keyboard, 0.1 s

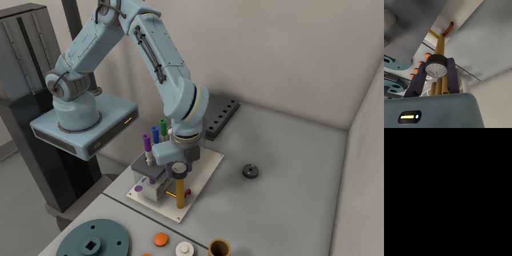R -11 489 466, 0 100 0, 91 0 41, 40. Camera 1464, 0 62 79, 100 0 0

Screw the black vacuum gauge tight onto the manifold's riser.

> d1 s1 e3 x9
